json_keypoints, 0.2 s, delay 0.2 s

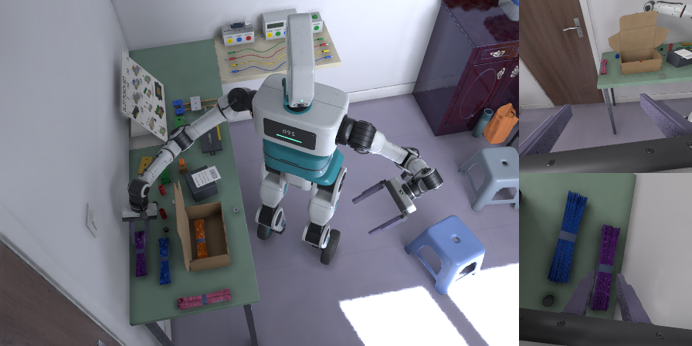R 609 -457 83, 38 -2 -92, 58 -78 26, 40. L 280 344 292, 59 -65 -47, -75 -66 -3, 128. Base. Camera 1118 390 1673, -51 -28 -81, -42 91 -5
{"right": {"points": [562.7, -454.2, 194.1, 591.3, -433.5, 75.5, 625.9, -479.9, 90.9]}, "left": {"points": [208.3, 422.1, 349.2, 224.1, 295.2, 289.9, 335.1, 393.0, 294.8]}, "base": [0.0, 0.0, 0.000]}

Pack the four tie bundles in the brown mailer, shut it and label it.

{"right": {"points": [578.1, -452.9, 146.3, 605.3, -430.8, 26.9, 642.9, -482.0, 44.2]}, "left": {"points": [208.6, 422.0, 349.1, 224.4, 295.1, 289.8, 335.3, 392.9, 294.7]}}
